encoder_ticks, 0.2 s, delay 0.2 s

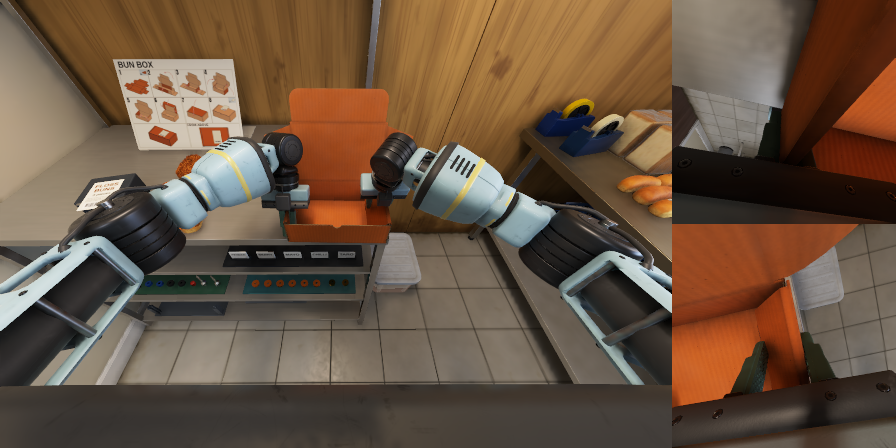R joints 95 21 -72 79 52 -86 54, 637 -119 867, 34 -3 -94, -2 -100 2, 39. L joints 100 11 -77 51 86 -107 40, 553 123 847, -41 2 -91, -1 -100 -1, 9. Torso joints 412. Base. Head 0 50. Camera 185 -1 1314, 64 0 -77, 0 -100 0
3133,2287,1230,2948,2643,1073,2668,39,3185,2175,1174,2626,3030,829,2503,9,412,0,0,2048,2047,2618

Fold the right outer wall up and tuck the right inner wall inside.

3111,2303,1229,2965,2621,1106,2676,39,3181,2150,1167,2567,3038,810,2477,6,411,0,0,2048,2049,2617
